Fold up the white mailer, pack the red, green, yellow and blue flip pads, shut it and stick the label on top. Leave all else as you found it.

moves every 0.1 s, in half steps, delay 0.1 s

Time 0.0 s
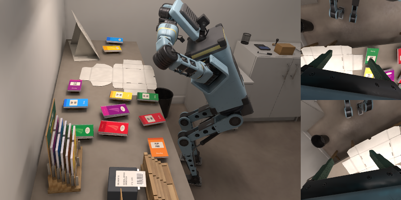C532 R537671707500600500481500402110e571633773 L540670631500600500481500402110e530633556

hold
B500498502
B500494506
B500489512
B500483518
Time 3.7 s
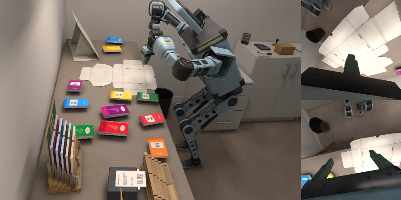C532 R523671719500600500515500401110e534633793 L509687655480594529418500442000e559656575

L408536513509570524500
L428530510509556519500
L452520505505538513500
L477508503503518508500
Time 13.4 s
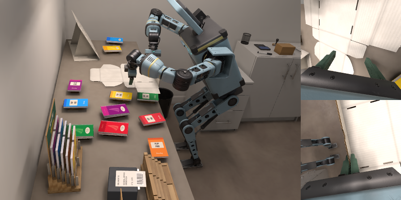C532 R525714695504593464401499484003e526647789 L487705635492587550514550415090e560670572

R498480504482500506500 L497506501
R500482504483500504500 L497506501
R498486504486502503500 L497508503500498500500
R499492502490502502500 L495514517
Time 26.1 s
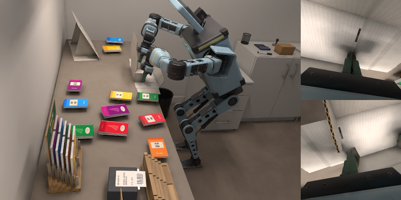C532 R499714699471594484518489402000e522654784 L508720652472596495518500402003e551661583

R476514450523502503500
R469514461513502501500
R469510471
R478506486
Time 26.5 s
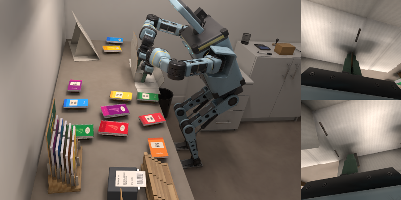C532 R494716691470595495516500401000e518654769 L508720652472596495518500402003e551661583

R492502494500498500500
hold
hold
R496502500
hold
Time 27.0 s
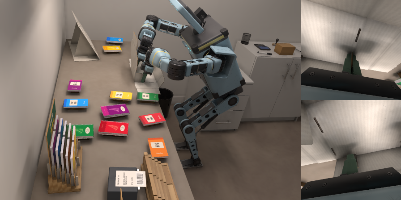C532 R493716690470595495517500401000e518654768 L508720652472596495518500402003e551661583

hold
hold
R496504500
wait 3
R512488503501500498500e503484503 Le497518503
R532468507500500496540
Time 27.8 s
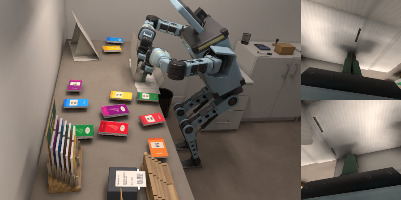C532 R494715691470595495517500401000e518653769 L508720652472596495518500402003e551661583

R549438512500500500500
R559416519499500506500
R554418536498500519500
R541438552496500529500
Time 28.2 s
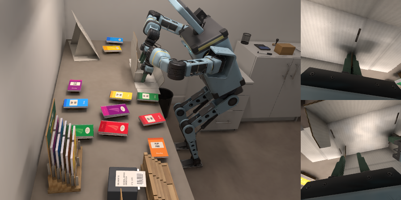C532 R506699695464593494517500401040e522643775 L508720652472596495518500402003e551661583

R522486560494500528500
R507538555496500520500e514514549
R497578533498500510500e499538523
R493592510e487548499
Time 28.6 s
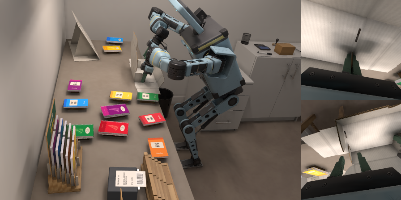C532 R510701705450586491517500401040e525642784 L508720652472596495518500402003e551661583

R494578499500500500500
R492552499
R484534497
R473524497
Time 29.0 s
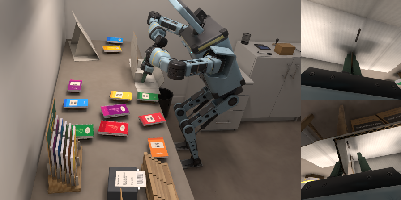C532 R509716706449586491517500401040e523651784 L508720652472596495518500402003e551661583

R467516495
R467516495
R472518494
R479518498500500500460
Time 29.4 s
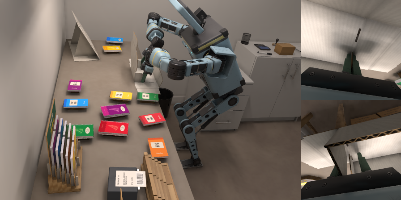C532 R502718705450586491517500401040e522653784 L508720652472596495518500402003e551661583

R489518500
R497518501
hold
hold
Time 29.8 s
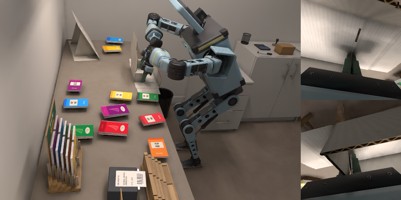C532 R501719704450586492516500401004e522654783 L508720652472596495518500402003e551661583

hold
hold
L506510502502504494523
L505484504
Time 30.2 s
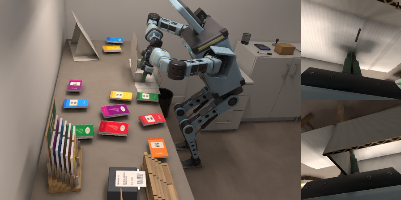C532 R501719705450586492515500401003e522654783 L508720652473596495518500402006e551661583

L503472514512504498500
L501470524521504507500
L497480533522504509500
L486486542518502510500
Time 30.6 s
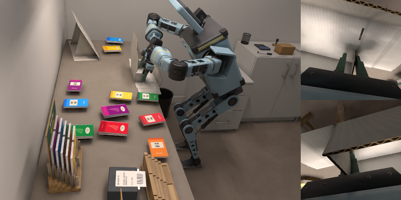C532 R501719705450586491516500401003e522654784 L509715655471595505515510402026e553661581

L479494543507500505500
L475502539497500501500
L470510535
L467514527
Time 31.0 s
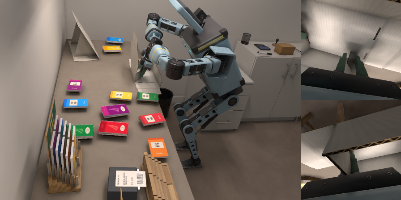C532 R501719705450586491516500401003e522654784 L504714664468594508515514402026e549662585

L466512518
L469508511
L480506507499500502500
hold
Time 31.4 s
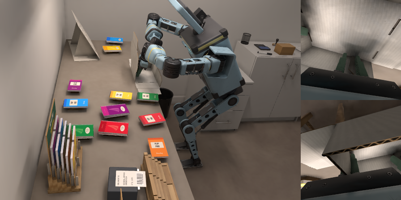C532 R501719705450586492516500401003e522654783 L498716668468594508515513402026e545663592

hold
hold
L513484495499500491500e503480497
L534462493498500480474e503470499
